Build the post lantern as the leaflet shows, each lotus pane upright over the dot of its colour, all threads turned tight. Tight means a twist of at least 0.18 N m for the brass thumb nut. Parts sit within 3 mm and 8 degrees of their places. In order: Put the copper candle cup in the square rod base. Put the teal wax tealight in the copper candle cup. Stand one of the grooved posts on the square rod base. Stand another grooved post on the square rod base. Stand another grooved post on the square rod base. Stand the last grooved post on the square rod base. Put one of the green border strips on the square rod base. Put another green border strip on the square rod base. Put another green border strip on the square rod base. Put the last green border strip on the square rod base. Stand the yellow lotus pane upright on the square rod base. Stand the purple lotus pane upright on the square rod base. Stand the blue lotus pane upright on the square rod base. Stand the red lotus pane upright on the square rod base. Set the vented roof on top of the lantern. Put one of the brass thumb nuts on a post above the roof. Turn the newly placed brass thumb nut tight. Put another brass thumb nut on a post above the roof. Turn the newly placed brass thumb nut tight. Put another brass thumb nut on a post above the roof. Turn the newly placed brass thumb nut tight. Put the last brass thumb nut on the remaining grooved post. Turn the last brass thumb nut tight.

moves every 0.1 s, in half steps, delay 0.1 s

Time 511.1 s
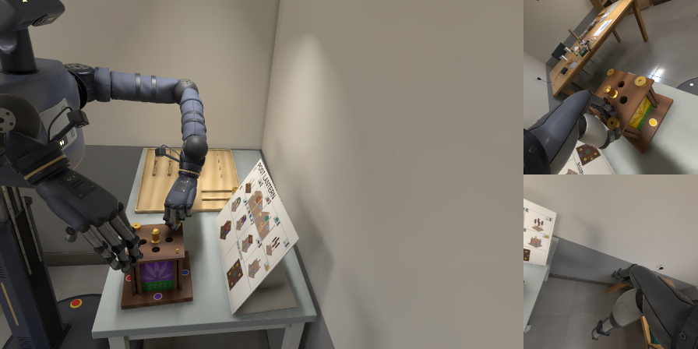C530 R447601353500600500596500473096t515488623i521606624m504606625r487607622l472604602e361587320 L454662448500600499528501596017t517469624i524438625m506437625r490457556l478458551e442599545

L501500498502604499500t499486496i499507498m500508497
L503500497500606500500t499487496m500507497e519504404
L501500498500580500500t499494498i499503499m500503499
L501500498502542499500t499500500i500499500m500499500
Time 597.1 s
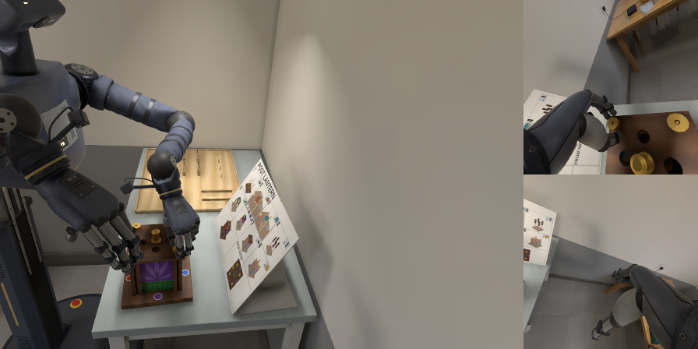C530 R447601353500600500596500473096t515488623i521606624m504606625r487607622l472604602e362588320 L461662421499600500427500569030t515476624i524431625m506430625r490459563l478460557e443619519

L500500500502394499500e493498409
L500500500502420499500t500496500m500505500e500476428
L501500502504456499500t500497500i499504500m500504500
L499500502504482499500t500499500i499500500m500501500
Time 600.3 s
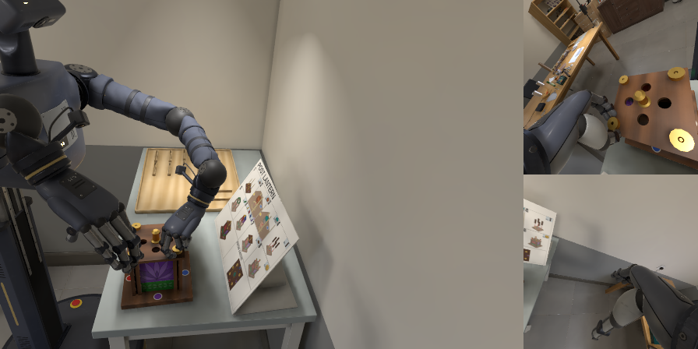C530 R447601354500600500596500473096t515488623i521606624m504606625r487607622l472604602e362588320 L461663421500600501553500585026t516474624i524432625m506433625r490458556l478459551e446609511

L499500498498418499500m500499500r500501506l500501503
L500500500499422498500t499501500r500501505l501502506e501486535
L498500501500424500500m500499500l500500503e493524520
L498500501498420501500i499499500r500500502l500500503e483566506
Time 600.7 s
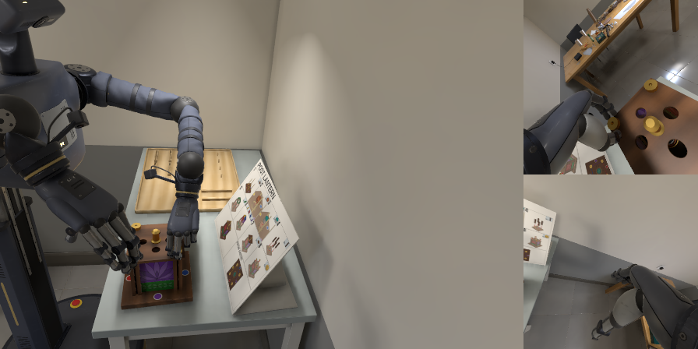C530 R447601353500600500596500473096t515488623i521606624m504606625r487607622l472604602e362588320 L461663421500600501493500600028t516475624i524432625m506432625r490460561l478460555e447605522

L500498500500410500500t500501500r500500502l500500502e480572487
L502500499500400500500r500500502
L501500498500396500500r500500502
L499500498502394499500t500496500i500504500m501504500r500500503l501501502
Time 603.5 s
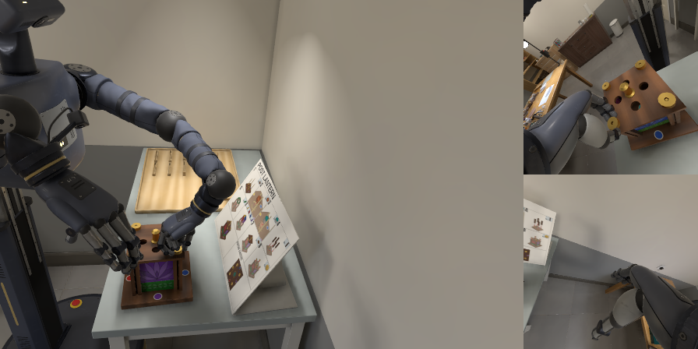C530 R447601353500600500596500473096t515488623i521606624m504606625r487607622l472604602e362588320 L461663421500600500592500539020t516471624i524436625m506436625r490459557l478459551e443607492

L501500504500398500500t500501499e517508613
L499498502499398502500
L496498499499406502500t500501500m500499500r500501502l500501502
L498498499498416501500i501500500e505470561
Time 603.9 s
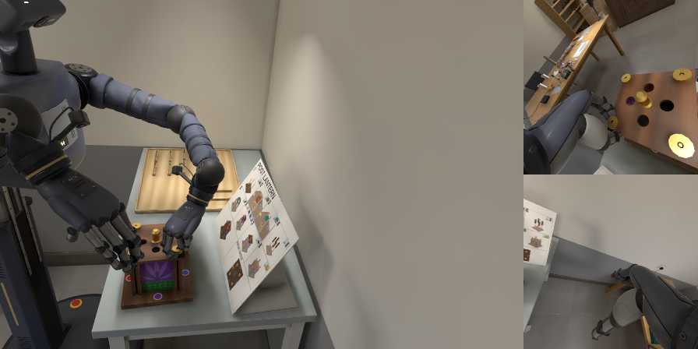C530 R447601354500600500596500473096t515488623i521606624m504606625r487607622l472604602e361588320 L461663421500600501547499588026t516473624i523433625m506432625r490459557l478459551e446609513

L499498498498422501500t499502501i501499500m500499500r500500504e503476543
L498500501498424501500r500500503l501502503e495512530
L496502501500424500500l501501505e488550516
L500500500500418500500i500499500r500500502e480576501
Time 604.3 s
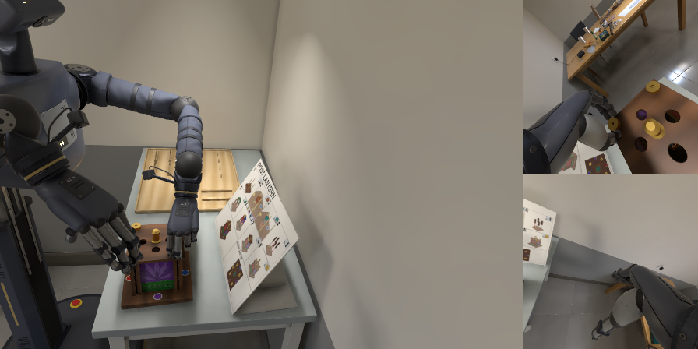C530 R447601353500600500596500473096t515488623i521606624m504606625r487607622l472604602e361588320 L461663421500600500488500599029t516475624i524432625m506431625r490459561l478461554e446606523

L502500499500406500500r500500502
L502500499502398499500l500500502
L501498498502394499500t500498500r500500504
L499500498502394499500t500495500i500504500m500505500
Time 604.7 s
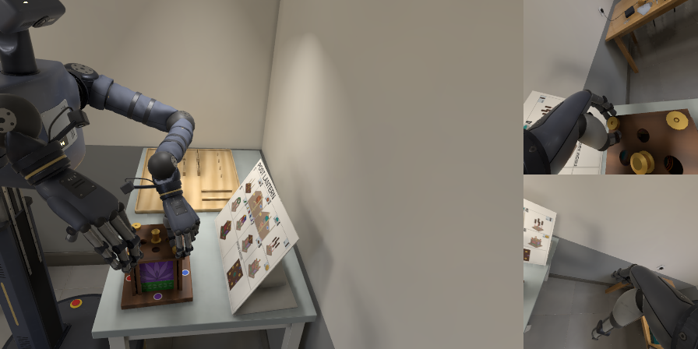C530 R447601353500600500596500473096t515488623i521606624m504606625r487607622l472604602e362588320 L461663421499600500429500570029t515475625i524431625m506431625r491459563l479461558e443619520

L500500500502394499500t500494500e493502411
L500500500502416499500i500504500e501476425
L501500502502454499500t500499500i500499500m501500500
L501500502502482499500t501492498i500502500m500502499r499500499l500499499
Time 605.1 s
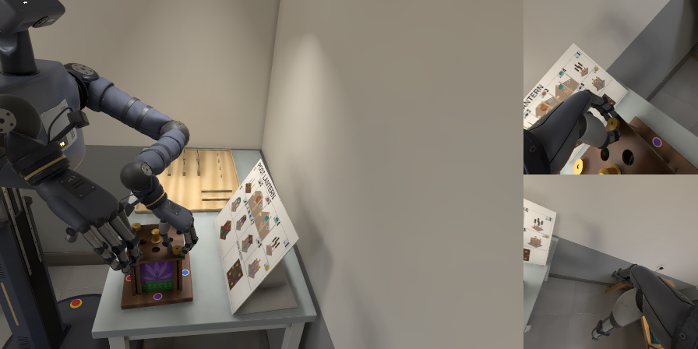C530 R447601353500600500596500473096t515488623i521606624m504606625r487607622l472604602e362588320 L461663420500600498400500505022t515472625i524435625m506435625r491459566l479461559e442620504

L501500502502494499500t501486496i499505499m500506498r499500497l501500498
Lt501488496i499505499m500505498l501500497
Lm500505498r500500497l501499497
Lt501487496i499504499m500506498r500500497l501500497
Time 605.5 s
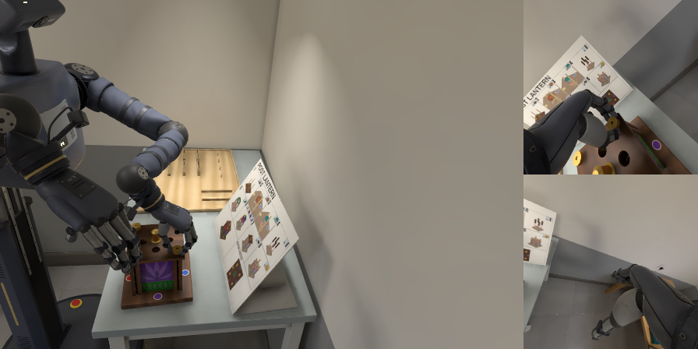C530 R447601353500600500596500473096t515488623i521606624m504606625r487607622l472604602e362588320 L461663421500600499400500497018t516469624i523436625m506436625r490459564l479461557e442620501

L502500501501528502500t501485495i499505498m499506497r500500497l500500498
L502500501501570502500t501483495i499506498m499508497r500500497l500500498
L501500502500598500500r500499497l500500498e517474582
L501498502499606498500t500483495l500499498
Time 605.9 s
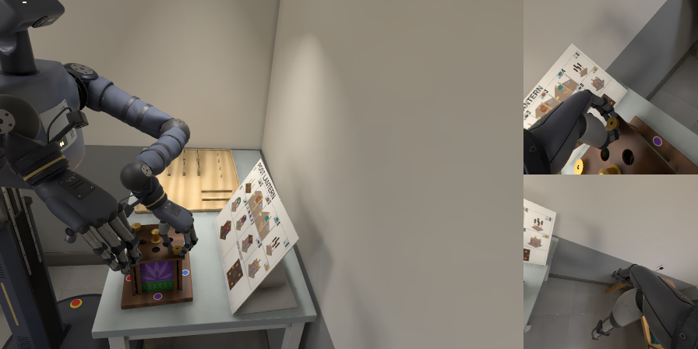C530 R447601353500600500596500473096t515488623i521606624m504606625r487607622l472604602e362588320 L461663420499600500402499521018t516469624i523437625m506437624r490460561l479461554e443618507

L501498502498602501500r500499497l500499498
L502500501498596501500e508466554
L502500499498590501500e509456535
L502500499498582501500t499484495r500499499l500499499
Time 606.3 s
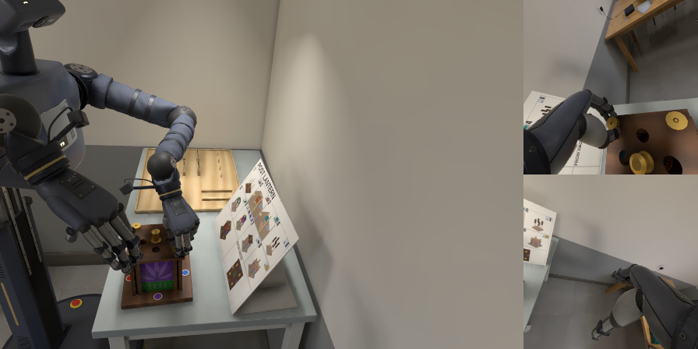C530 R447601353500600500596500473096t515488623i521606624m504606625r487607622l472604602e362588320 L461663421499600501436499577017t516469624i523437625m506437625r490459558l478460552e445612522

L502498499498578501500
L502498499498576501500
L502500499498578501500
L501498498498580501500t498484495i500506498r500499499
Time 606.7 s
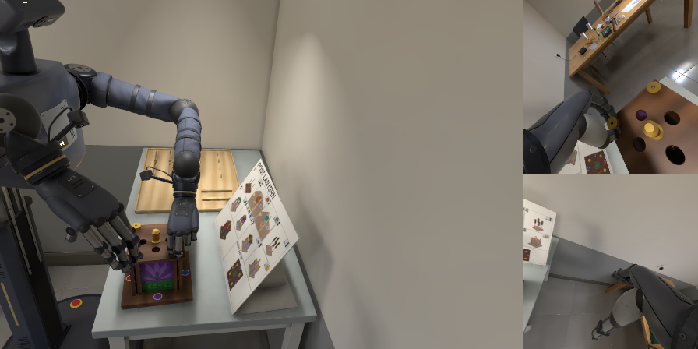C530 R447601353500600500596500473096t515488623i521606624m504606625r487607622l472604602e362588320 L461663421500600501498499600017t516469624i523437625m506437625r490458557l478459551e446608522

L501500498498588501500
L501500498498598501500e497500416
L501500498501606502500
L499498496500606500500t498486496i499505499m500507498
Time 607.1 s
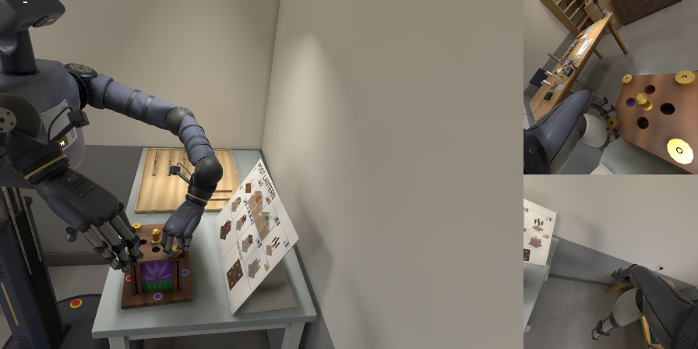C530 R447601354500600500596500473096t515488623i521606624m504606625r487607622l472604602e362588320 L461663421500600500551500586017t516469624i524437625m506436625r490457556l478459551e446611510

L497498497498580501500t499494498i499503499m500503499
L497498497501542502500t500501500i500500499m500500499
L498498499500486500500t500502500i500498500m500498500e507498511
L498500499500432500500t500502500i500497500m500497500
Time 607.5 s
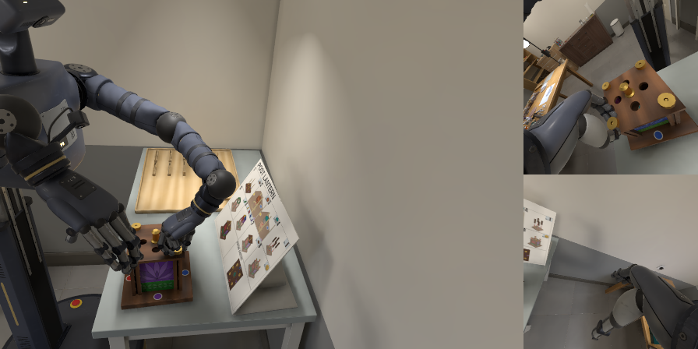C530 R447601353500600500596500473096t515488623i521606624m504606625r487607622l472604602e362588320 L461663421500600500593500537019t516470624i524436624m506436625r490457556l478459551e443608491

L499500502500402500500t499502500i500496501m500496501e521512612
L499500502500396500500m500497500
L498498501498402501500t499503500i500499500r500501502l500501501
L497498497496412501500i500499500m500499500r500502504l500501503e505482569
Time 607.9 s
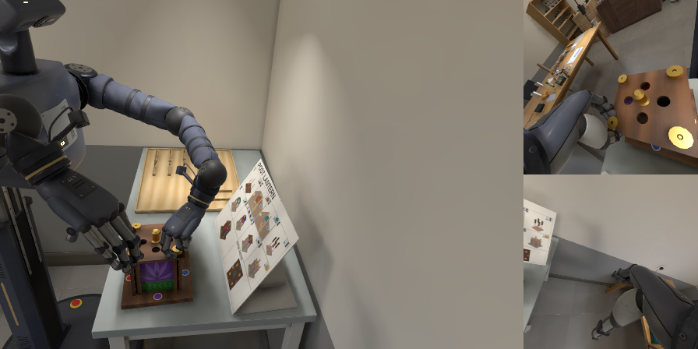C530 R447601354500600500596500473096t515488623i521606624m504606625r487607622l472604602e361588320 L462663421501600501554499584026t516473624i524432625m506432625r490457556l478459551e446609511

L497498497498420501500r500501503
L498500501498424501500r500501506l501501505e503478534
L498500501498424501500e493522522
L498500501501422502500i500499500e484564508
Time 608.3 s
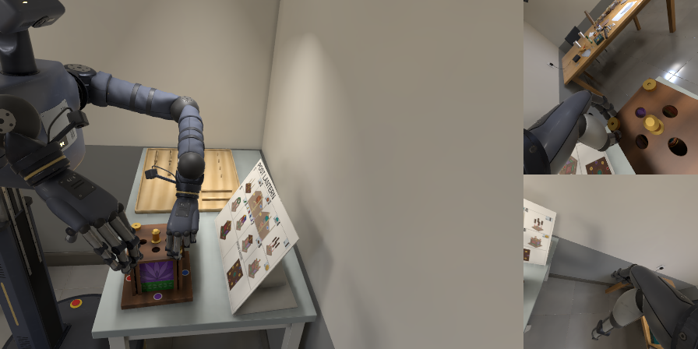C530 R447601353500600500596500473096t515488623i521606624m504606625r487607622l472604602e361588320 L461663421500600500495500600029t515475624i524432625m506431625r490459560l478460554e447605522

L500500500501412502500m501499500r500500502l500500502e481574489
L502500499500402500500r500500502
L501500498502396499500l500500502
L499500498502394499500t500495500i500504500m500505500r500501502
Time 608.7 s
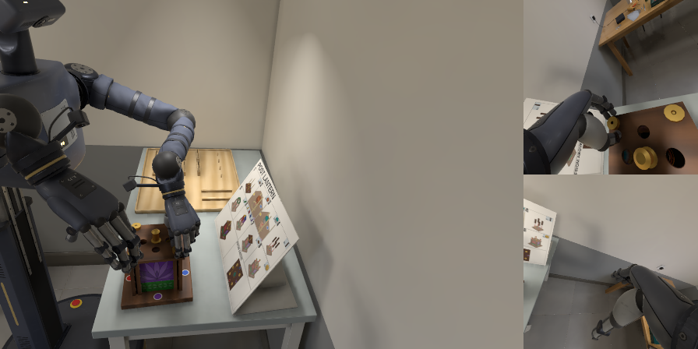C530 R447601353500600500596500473096t515488623i521606624m504606625r487607622l472604602e361588320 L461663421499600499436500577030t515475624i524431625m506431625r490459564l478460558e443618521

L499500498502392499500m500505500e490516414
L500500500502400499500t500495500m500505500e496492412
L501500502504434499500t499500500i500504500m500503500e499484438
L501500502504480499500t500497499i500501500m500502499e503484479
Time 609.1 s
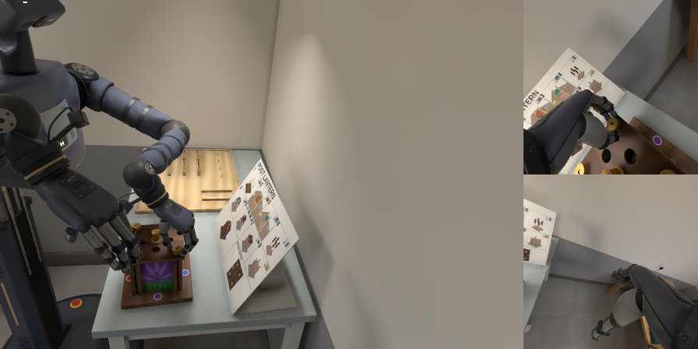C530 R447601353500600500596500473096t515488623i521606624m504606625r487607622l472604602e362588320 L461663420499600498402500519022t515472624i524434625m507435625r490460566l478461559e442621505

L501500502502538501500t501490497i499503499m499505498r500500498l501500498
L499500502501584502500t502487497i499503499r500500497e517476572
L499500504500602500500t501488497m500505498l501500497
L501500504500604500500t499488496i500503499m500506498r500500497
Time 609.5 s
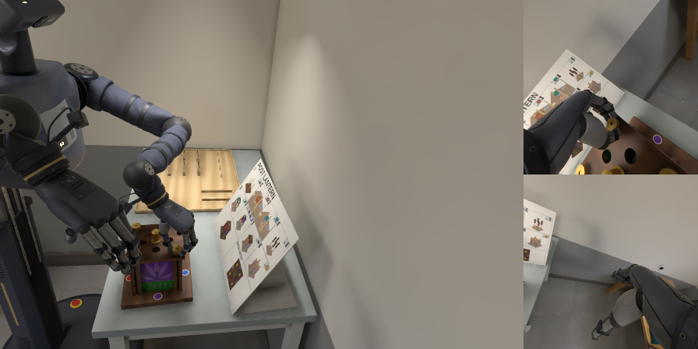C530 R447601353500600500596500473096t515488623i521606624m504606625r487607622l472604602e362588320 L461663420499600500405499530018t517470624i523437624m506436625r490460565l479460558e444617510

L502500501500598500500t498487496i500505499r500500497l500500498e507470560
L502500501498592501500i499505498m500507497r500500497l500500498
L501500502498586501500t497487496r500500497l500500498e510454522
L502500501498578501500r500500497l500499498e512446505
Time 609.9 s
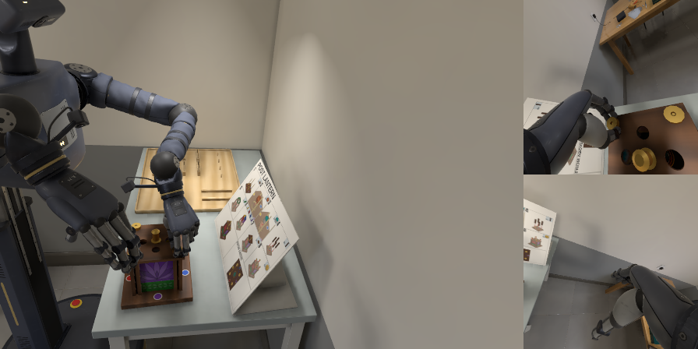C530 R447601353500600500596500473096t515488623i521606624m504606625r487607622l472604602e361588320 L461663421500600501450499586017t518469624i523438624m506436625r491460561l479460555e445611522

L504498499498574501500l500499498
L504498499498574501500
L504498499498576501500i500504499r499499498l500499498
L504498499498578501500
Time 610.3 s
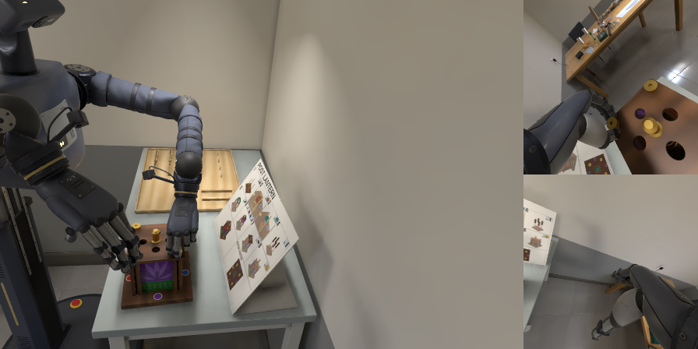C530 R447601353500600500596500473096t515488623i521606624m504606625r487607622l472604602e362588320 L461663421500600500504500600017t517469624i523437624m506436625r491460558l479459553e447605522

L501498498500588500500
L501498498500600500500t497487496r500498499
L501500498501606502500e488492383
L499498496501602502500t497491497i499504499m500506498r500499500
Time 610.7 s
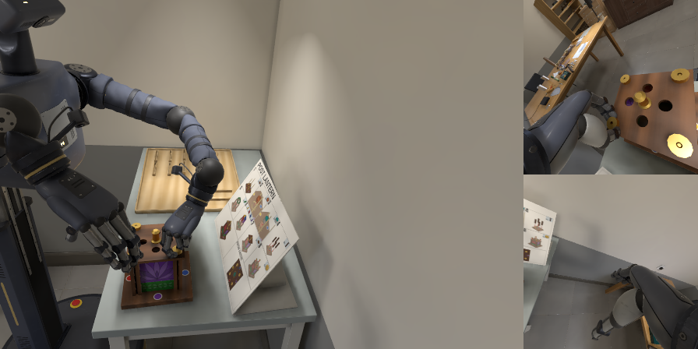C530 R447601354500600500596500473096t515488623i521606624m504606625r487607622l472604602e362588320 L461663421501600500564499577017t517468624i524437624m507436625r490459557l478459551e446610508

L499498496499570502500t499497499i500501499m500502499r500501500
Lt500501500i500499500m500499500
L499498498500468500500t500502500i500497500m500497500r500501500
L499498498502420499500t499503500i500496500m500496500e519510596
